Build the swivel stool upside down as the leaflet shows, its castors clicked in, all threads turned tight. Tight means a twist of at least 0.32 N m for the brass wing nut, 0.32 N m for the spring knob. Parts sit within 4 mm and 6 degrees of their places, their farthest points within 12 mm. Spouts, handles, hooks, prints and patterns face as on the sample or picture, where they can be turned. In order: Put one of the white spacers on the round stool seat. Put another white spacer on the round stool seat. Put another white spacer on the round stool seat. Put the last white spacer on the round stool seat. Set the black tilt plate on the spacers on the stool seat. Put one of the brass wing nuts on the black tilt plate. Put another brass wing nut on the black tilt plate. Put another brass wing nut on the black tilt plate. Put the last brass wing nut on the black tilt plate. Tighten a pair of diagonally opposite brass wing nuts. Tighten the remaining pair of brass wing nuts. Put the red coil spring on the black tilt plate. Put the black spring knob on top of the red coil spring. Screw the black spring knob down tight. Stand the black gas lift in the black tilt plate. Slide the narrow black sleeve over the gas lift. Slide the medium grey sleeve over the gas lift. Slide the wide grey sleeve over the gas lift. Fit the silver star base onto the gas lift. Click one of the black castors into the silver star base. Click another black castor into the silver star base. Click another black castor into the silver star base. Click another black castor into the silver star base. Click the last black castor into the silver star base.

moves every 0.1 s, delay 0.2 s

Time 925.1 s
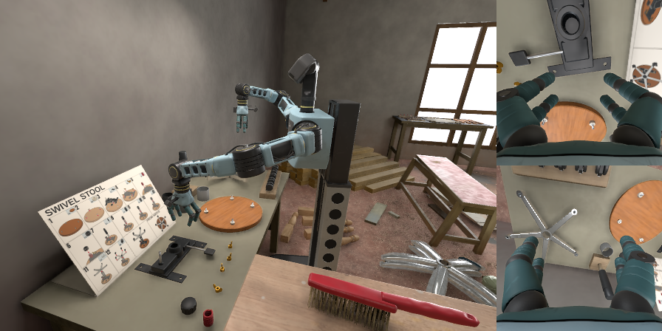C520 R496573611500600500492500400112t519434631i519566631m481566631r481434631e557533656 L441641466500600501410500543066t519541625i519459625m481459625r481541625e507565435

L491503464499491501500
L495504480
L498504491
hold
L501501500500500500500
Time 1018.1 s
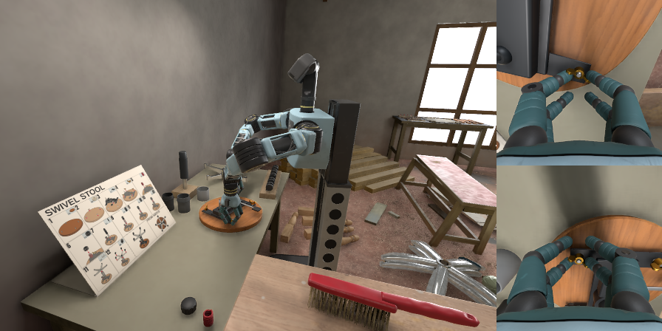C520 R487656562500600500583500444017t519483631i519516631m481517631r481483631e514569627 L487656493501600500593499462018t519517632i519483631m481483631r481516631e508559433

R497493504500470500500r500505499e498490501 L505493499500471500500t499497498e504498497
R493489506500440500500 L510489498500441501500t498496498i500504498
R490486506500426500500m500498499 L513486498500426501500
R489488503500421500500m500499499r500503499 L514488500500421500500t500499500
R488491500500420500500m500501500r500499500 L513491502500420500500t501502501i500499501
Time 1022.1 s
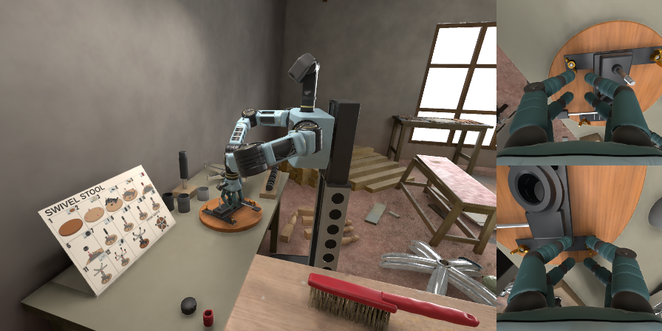C520 R488645552500600500416500554017t519483631i519516631m481515630r481485631e508558618 L486640504500600500424500565014t517516630i519486631m481483631r481516631e508563434

R548500482500442499500 L432501526
R541504484500451499500e493499481 L438519524
R531507488500463499500 L448531520
R519507493500476499500 L462534514500501502500
R510508498 L475530509
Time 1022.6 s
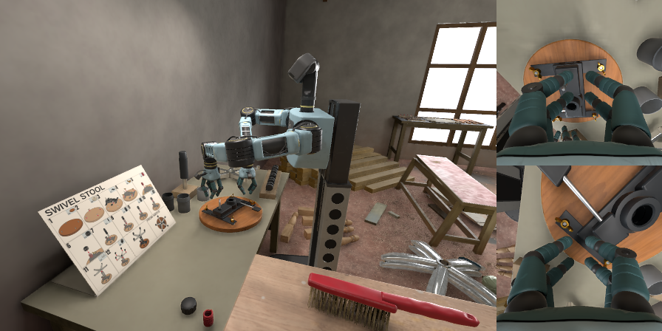C520 R506643544500600500403500476017t519483631i519516631m481516631r481484631e506556613 L461634513502600500424501565016t518516631i519484631m481483631r481516631e499562449

R504507501 L487523505
R501506502 L495516503
R500505502 L500511502
L502508502
L502506502
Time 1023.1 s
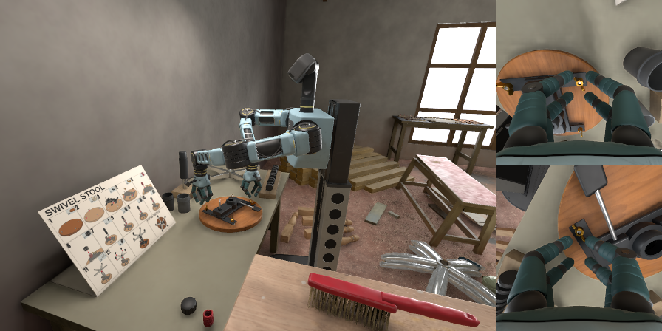C520 R511646542500600500410501456017t519483631i519516631m481516631r481484631e505557610 L451645518501600500424501565016t518516631i519484631m481483631r481516631e496568460

hold
hold
R501500500
hold
hold
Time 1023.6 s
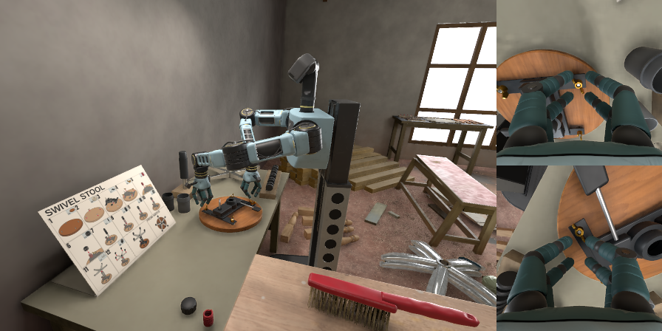C520 R510647543501600500410501456017t519483631i519516631m481516631r481484631e505557610 L451647518500600500424500565016t518516631i519484631m481483631r481516631e496569461

R501506500500499501500 L502506500500499500500
R501512500 L502511500
R500516500 L503516500500498500500
R500517500499502500500 L502517500501502500500
R504516501499523500500 L499516502501522500500
R508513502500546500500 L497513505500545500500
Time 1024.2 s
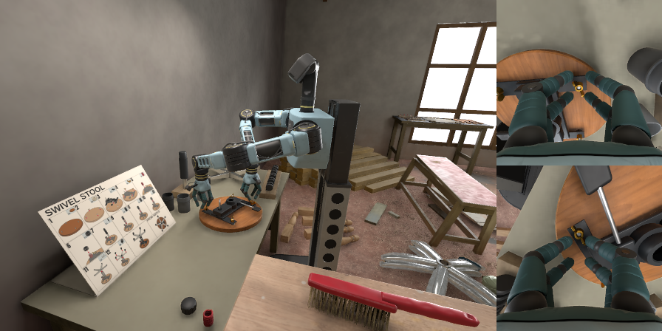C520 R510650543500600501410500456017t519483631i519516631m481516631r481484631e505559609 L451650518500600500424500565016t518516631i519484631m481483631r481516631e496571462

R511509502500565500500 L496508509500563501500
R513504500500574501500 L497504511500571501500
R513502498500577501500 L499501512500574500500
R512500495500579500500t500501500 L501500512500575500500
R511500492500579500500 L504500511500576500500
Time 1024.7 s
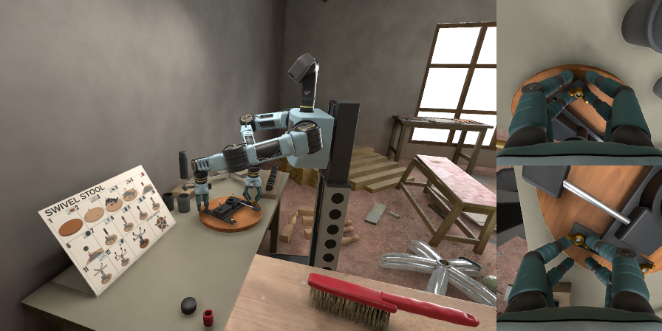C520 R513655543500600500403500523018t518483631i519517631m481516631r481484631e506566611 L450655521500600500480500598016t518516631i519484631m481483631r481517631e496573466

R509500491500579500500e505521498 L506500511501576500500
R507500489500579500500e505521496 L508499509501576500500m500501500
R504500488500579500500e506522496 L509499508501576500500
R501500487500579500500e508525496 L511499506500576500500
R498500488500579500500t501501499 L512499504500576500500
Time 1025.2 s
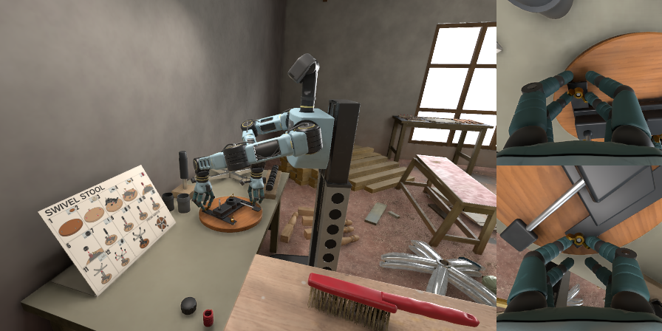C520 R517655540500600500474500597018t518483631i519517631m481516631r481484631e508575612 L451655525500600500574500567016t518516631i519484631m481483631r481517631e496573469

R496500489501579500500 L512499502500576500500m500502500
R495500491501571500500i500499499 L511499500500568500500
R498497497500530500500t500501500 L505496500500528500500
R503493503500483501500 L498493501500481500500r500499500
R505489508499445501500 L492489501500444500500m500501499e498494505
